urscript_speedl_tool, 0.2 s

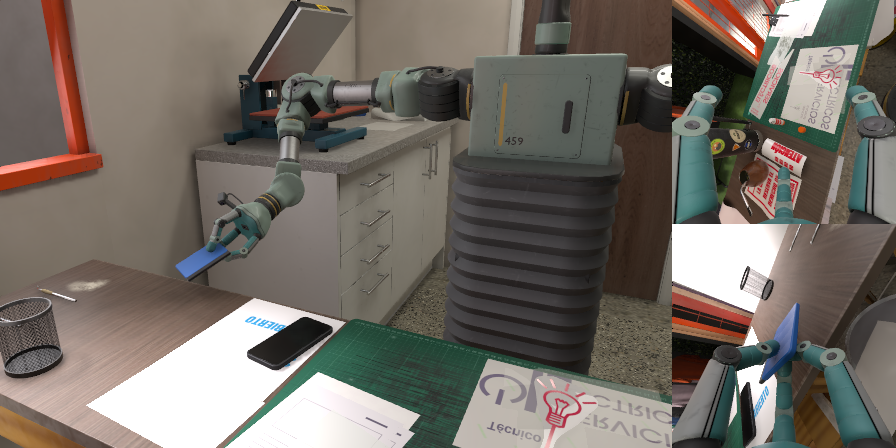R -260 385 973, -59 38 -71, 24 93 29, 2, tips 0 -14 145, 5 4 141, -6 4 141. L 489 182 517, -68 68 -28, -24 15 96, 142, tips 0 82 147, 71 -41 147, -71 -41 147. Camera 460, -1 32 95, 100 2 0

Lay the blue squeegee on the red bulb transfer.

speedl(in_tool([-0.142, -0.040, 0.085, 0.00, -0.20, -0.08]), a=5) # right
rq_move(255) # right
set_thumb([0.000, 0.000, 0.000]) # right
set_index([0.000, 0.000, 0.000]) # right
set_middle([0.000, 0.000, 0.000]) # right
speedl(in_tool([0.000, 0.000, 0.000, 0.00, 0.00, 0.00]), a=5) # left
rq_move(0) # left
set_thumb([0.000, 0.000, 0.000]) # left
set_index([0.000, 0.000, 0.000]) # left
set_middle([0.000, 0.000, 0.000]) # left
